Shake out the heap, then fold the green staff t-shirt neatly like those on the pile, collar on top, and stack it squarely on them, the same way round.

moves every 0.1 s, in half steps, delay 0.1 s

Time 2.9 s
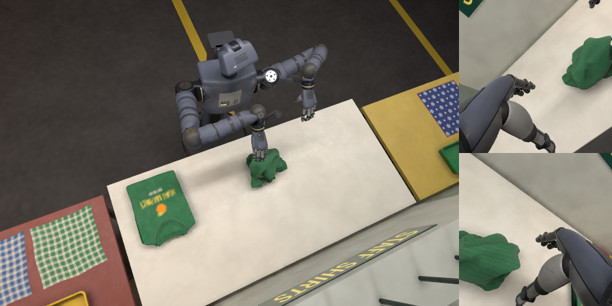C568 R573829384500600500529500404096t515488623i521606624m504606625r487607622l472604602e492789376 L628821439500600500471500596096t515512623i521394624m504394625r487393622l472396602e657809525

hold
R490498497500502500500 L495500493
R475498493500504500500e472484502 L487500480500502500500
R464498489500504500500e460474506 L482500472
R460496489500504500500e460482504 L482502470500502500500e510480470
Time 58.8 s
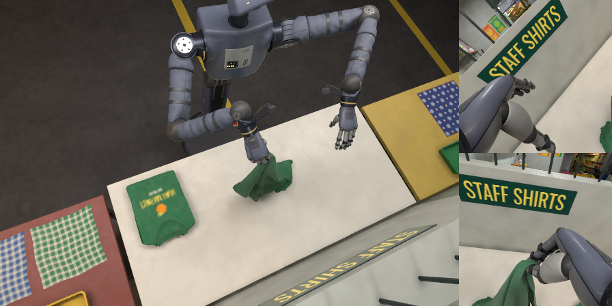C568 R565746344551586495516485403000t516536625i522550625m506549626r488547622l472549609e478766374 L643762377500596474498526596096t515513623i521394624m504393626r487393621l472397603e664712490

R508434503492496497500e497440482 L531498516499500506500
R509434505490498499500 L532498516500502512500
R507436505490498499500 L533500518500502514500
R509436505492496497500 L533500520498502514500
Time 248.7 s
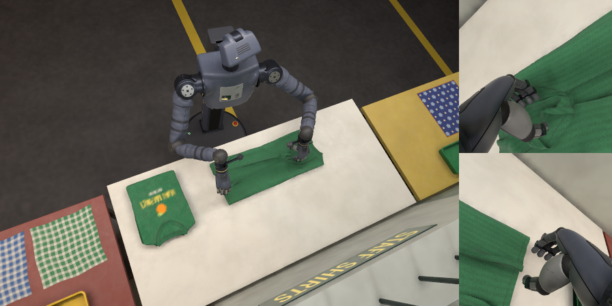C568 R535872346498600504528504404044t515517624i521576625m504576626r487576622l472579609e468867397 L634879399480593532452463579044t515483625i521424625m504424625r488423622l473422610e655852477

L500528500
L500508500
hold
hold
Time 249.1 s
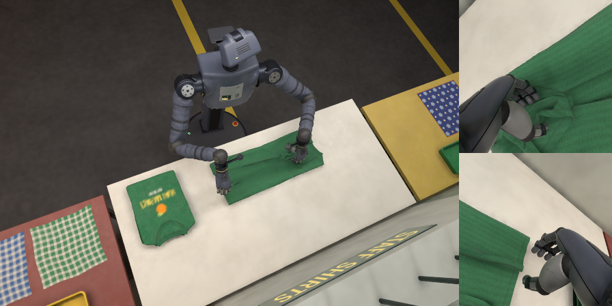C568 R535872346498600504528504404044t515517624i521576625m504576626r487576622l472579609e468867397 L634884399480593532452462579044t515483625i521424625m504424625r488423622l473422610e654853477

L493502509
L488504518
L487502522
L485502522
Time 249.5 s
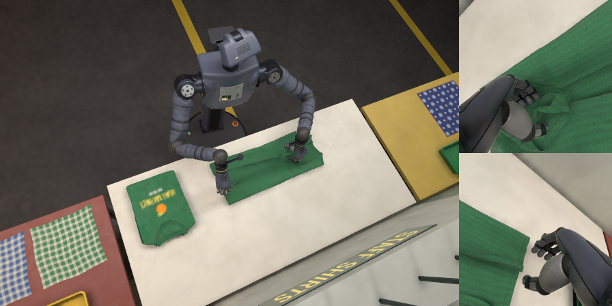C568 R535872346498600504528504404044t515517624i521576625m504576626r487576622l472579609e468867397 L631885403481593532452463579044t515483625i521424625m504424625r488423622l473422610e654853480

L485500520
L487500520
L487500522
L485500522
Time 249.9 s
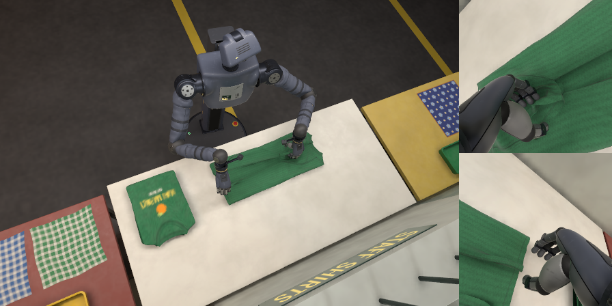C568 R535872346498600504528504404044t515517624i521576625m504576626r487576622l472579609e468867397 L628885408481593532452463579044t515483625i521424625m504424625r488423622l473422610e655852484

L485498520
L485500520
L487500520
L487498520
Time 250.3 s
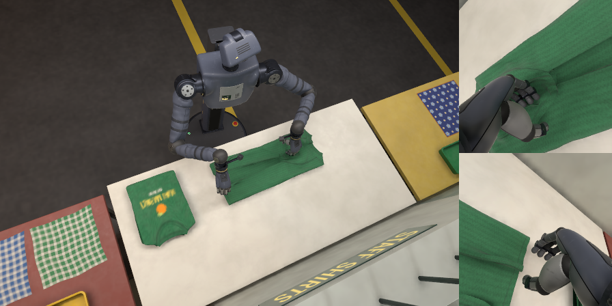C568 R535872346498600504528504404044t515517624i521576625m504576626r487576622l472579609e468867397 L625885412481593532452463579044t515483625i521424625m504424625r488423622l473422610e655851487

L485494522
L485490522502500502500
L490486514502502502500
L497482506502504502500
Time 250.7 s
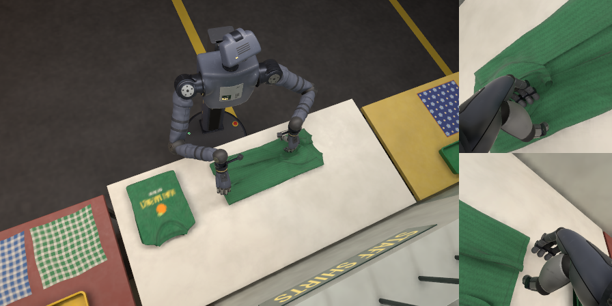C568 R535872346498600504528504404044t515517624i521576625m504576626r487576622l472579609e468867397 L623883416480592533452462579044t515483625i521424625m504424625r488423622l473422610e656850490

L498480502502506500500e509486493
L500478498500508500500e513480492
L500476498500508500500e515478492
L500474498500508500500e513478490
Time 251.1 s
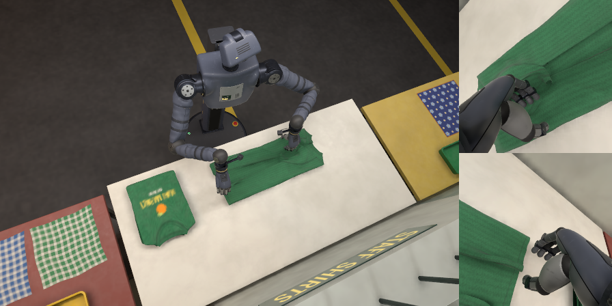C568 R535872346498600504528504404044t515517624i521576625m504576626r487576622l472579609e468868397 L623878416482592534457461581044t515483625i521424625m504424625r488423622l473422610e658846488

L501472496500508500500e510482488
L501472496500506500500e512478488
L500482498500504502500e507484493
Le502494498
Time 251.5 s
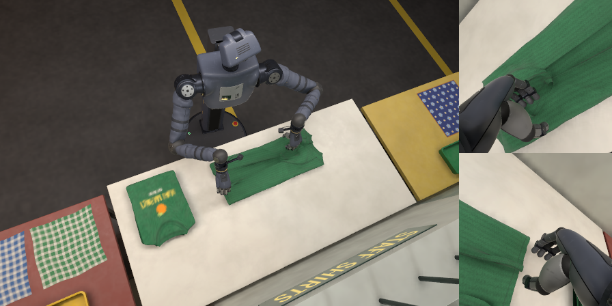C568 R535872346498600504528504404044t515517624i521576625m504576626r487576622l472579609e468868397 L623872415483592535461461584044t515483625i521424625m504424625r488423622l473422610e660842486

L500500500500500500500
hold
L500498500
R500490500e494486499 L500488500e500488500
R500474500e494470499 L500474500e500472500
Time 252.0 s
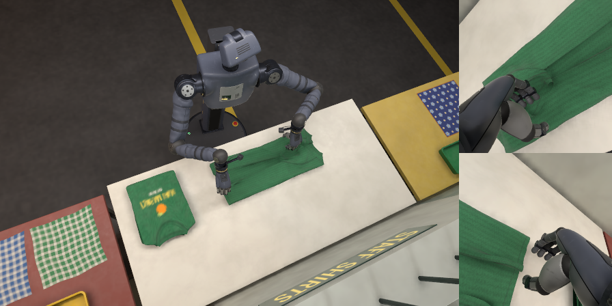C568 R535872346498600504528504404044t515517624i521576625m504576626r487576622l472579609e467866397 L623872415483592535461461583044t515483625i521424625m504424625r488423622l473422610e660841486

R498462500e496460501 L500464500e500462500
R498462502e498462502 L500464502e500462500
R500472500e498472502 L500472500e500472500
L500488500
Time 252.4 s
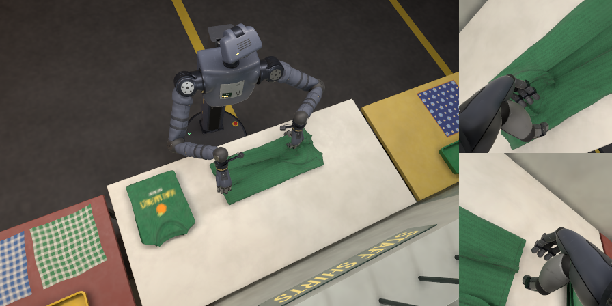C568 R535864346499600503528504404044t515517624i521576625m504576626r487576622l472579609e467858397 L623864415483592535461461583044t515483625i521424625m504424625r488423622l473422610e660834486

hold
hold
hold
hold
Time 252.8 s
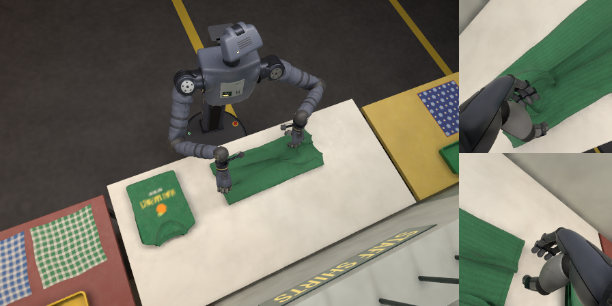C568 R535864346498600504528504404044t515517624i521576625m504576626r487576622l472579609e467858396 L623864415483592535461461583044t515483625i521424625m504424625r488423622l473422610e660833486

hold
B500500496
B500500490
B500500484
R498500500 B500500478
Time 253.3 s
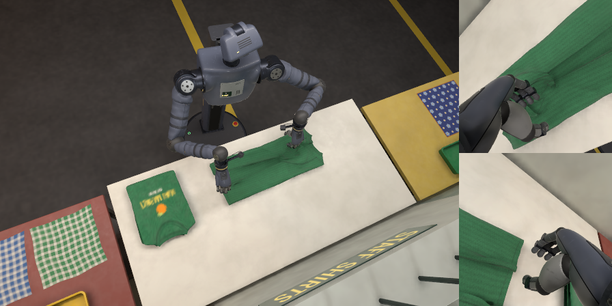C568 R531864346498600504526504403044t515517624i521576625m504576626r487576622l472579609e465858398 L621864413484592535463461584044t515483625i521424625m504424625r488423622l473422610e660833482

B500500471
R498500500 L498500498 B500500465
B500500460
R498500500 B500500455
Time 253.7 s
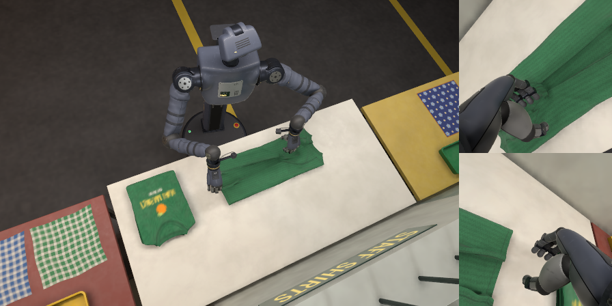C568 R519864346499600504517504402044t515517624i521576625m504576626r487576622l472579609e456858405 L614864405487592537470461587044t515483625i521424625m504424625r488423622l473422610e659834468

B500500449
R498500500 B500500444
B500500440
B500500436
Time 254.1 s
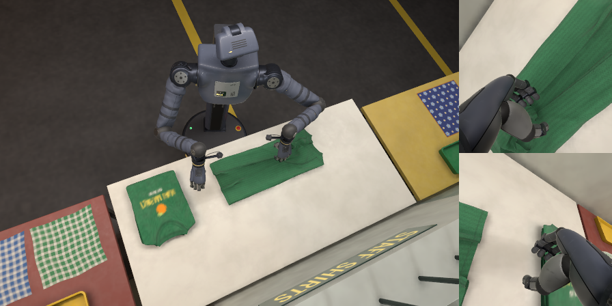C568 R497864350499600504501504400044t515517624i521576625m504576626r487576622l472579609e444858418 L600864392493592538485461591044t515483625i521424625m504424625r488423622l473422610e655834446

B500500432
L498498500 B500500428
R498498502 B500500425
B500500423
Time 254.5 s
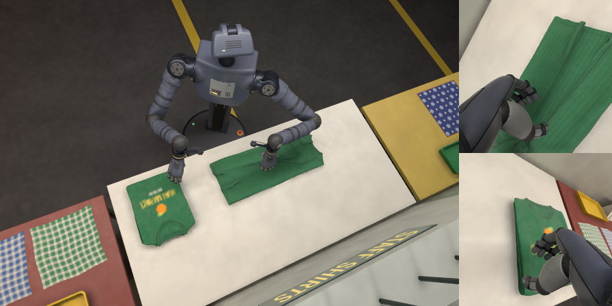C568 R469864359500600504480504402044t515517624i521576625m504576626r487576622l472579609e431858438 L579864378502592539505461592044t515483625i521424625m504424625r488423622l473422610e643834419

B500500421
R500500500 L500500500 B500500418
B500500417
B500500416
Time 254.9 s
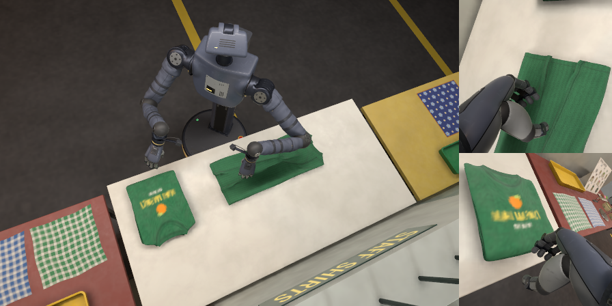C568 R439863378501600504456504410044t515517624i521576625m504576626r487576622l472579609e423858463 L551864369511592537527461588044t515483625i521424625m504424625r488423622l473422610e623834392

B500500416
B500500416
B500500417
B500500418
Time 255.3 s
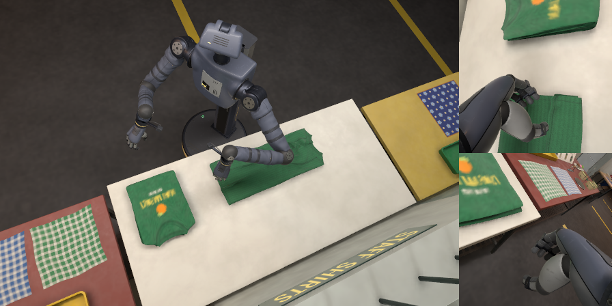C568 R415863404502600503435504424044t515517624i521576625m504576626r487576622l472579609e421858491 L521864366520592533549461578044t515483625i521424625m504424625r488423622l473422610e597834371

B500500420
B500500422
B500500425
B500500428
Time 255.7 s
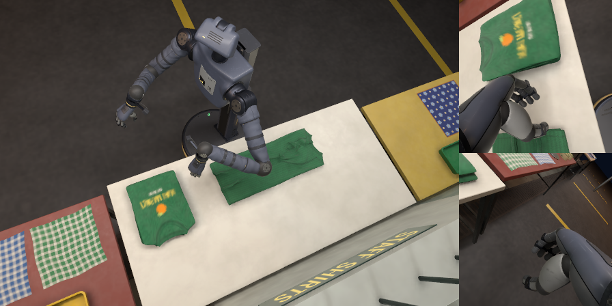C568 R397863437503600503417504445044t515517624i521576625m504576626r487576622l472579609e426858516 L489864373529592526568461562044t515483625i521424625m504424625r488423622l473422610e567834357

B500500431
B500500435
B500500439
B500500444
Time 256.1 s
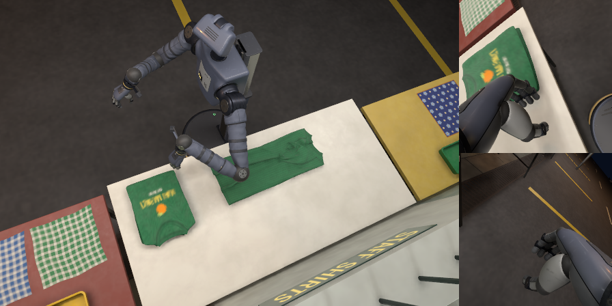C568 R390863464503600502407504463044t515517624i521576625m504576626r487576622l472579609e434858536 L467864383533592520579461547044t515483625i521424625m504424625r488423622l473422610e541834352

L502500500 B500500449
B500500454
B500500459
R500500498 B500500465
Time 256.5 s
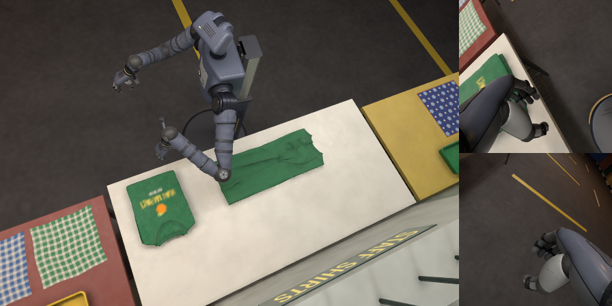C568 R389863482504600501403504475044t515517624i521576625m504576626r487576622l472579609e443858549 L455864391536592515585461536044t515483625i521424625m504424625r488423622l473422610e522834351

B500500471
B500500477
L502500498 B500500483
R502500498 B500500489
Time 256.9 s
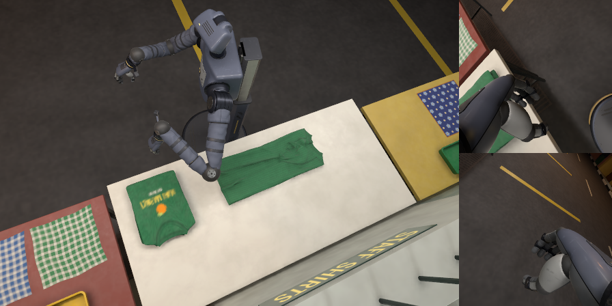C568 R389864494504600501401504483044t515517624i521576625m504576626r487576622l472579609e448858555 L447864398537592512588461529044t515483625i521424625m504424625r488423622l473422610e512834352

hold
B495500500
B486500501
B476500500
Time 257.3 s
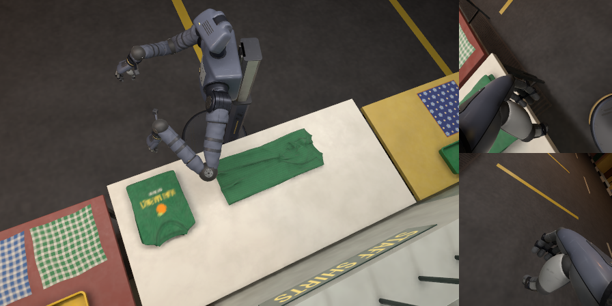C568 R390864495504600501401504485044t515517624i521576625m504576626r487576622l472579609e451858556 L447864399537592512588461528044t515483625i521424625m504424625r488423622l473422610e514833352

B466500500
B456500500
B448500500
B443500500
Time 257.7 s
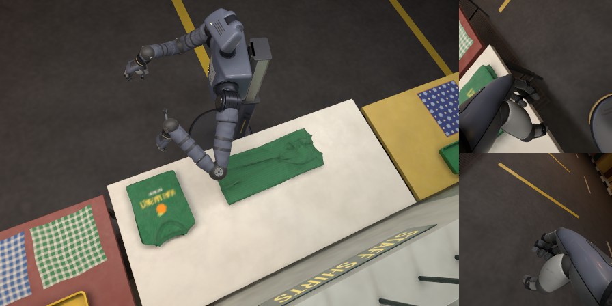C568 R407864498504600501401504485044t515517624i521576625m504576626r487576622l472579609e469858559 L464864401537592512588461528044t515483625i521424625m504424625r488423622l473422610e532833355

B438500500
B435500500
B434500500
B435500501
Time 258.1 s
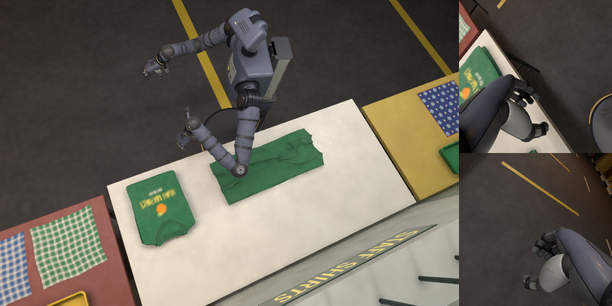C568 R435864502504600501401504485044t515517624i521576625m504576626r487576622l472579609e497858563 L491864406537592512588461528044t515483625i521424625m504424625r488423622l473422610e560833360

B437500500
B441500500
R498500500 B447500500
B455500500
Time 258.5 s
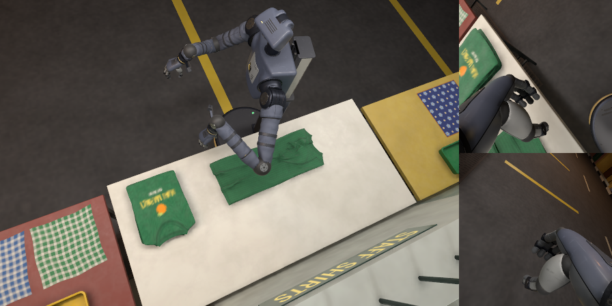C568 R462863507504600501401504485044t515517624i521576625m504576626r487576622l472579609e523858567 L518864410537592512588462528044t515483625i521424625m504424625r488423622l473422610e586833364

B463500500
B472500500
B483500500
B493500501
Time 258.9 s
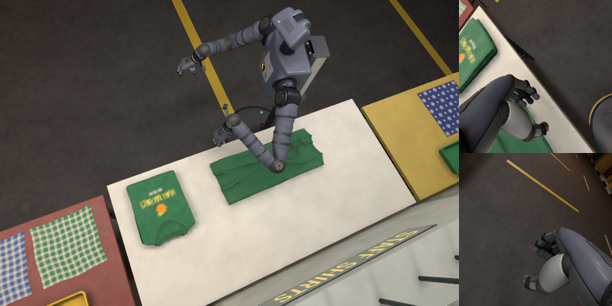C568 R478863509503600501401503485044t515517624i521576625m504576626r487576622l472579609e535858569 L534863412536592512588462528044t515483625i521424625m504424625r488423622l473422610e598833366

B499500506
B501500516
B501500528
R504498497 L506498497 B500500539
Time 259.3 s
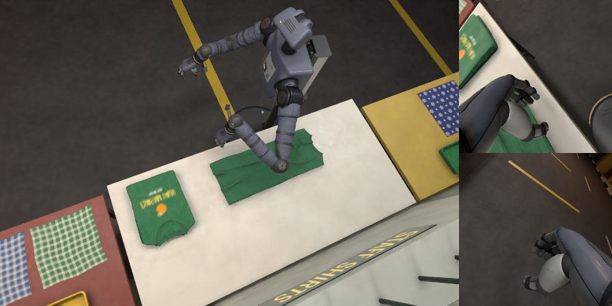C568 R476864503504600501402504480044t515517624i521576625m504576626r487576622l472579609e532858566 L537864409536592513586461532044t515483625i521424625m504424625r488423622l473422610e604833365

R503498495 B500500548
B500500556
B500500563
B500500569
